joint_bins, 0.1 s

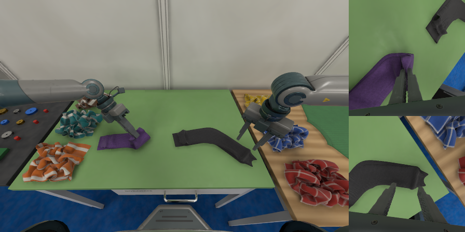R joints 111 63 -114 139 -88 79 -62, 406 -298 908, 0 0 -100, -70 -72 0, 56. L joints 95 55 -110 116 114 -59 23, 470 184 858, -22 -46 -86, -39 -77 51, 5. Torso joints 646. Base. Head 0 48. Camera 133 0 1370, 67 0 -75, 0 -100 0

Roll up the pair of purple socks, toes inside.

128 128 128 128 128 128 128 112 124 131 130 124 134 129 121 0 128 128 128 128 128 128
